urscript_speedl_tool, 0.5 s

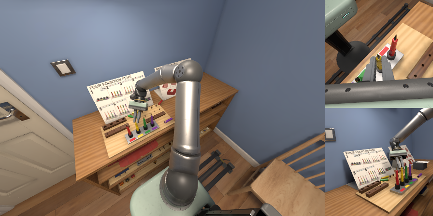R -165 547 421, -16 71 -69, -97 0 22, 11. Base. Camera 690, 0 71 70, 100 0 0

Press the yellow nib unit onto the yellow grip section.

speedl(in_tool([-0.012, -0.001, 0.017, 0.00, 0.00, 0.00]), a=5)
rq_move(254)
set_base([0.000, 0.000, 0.000])
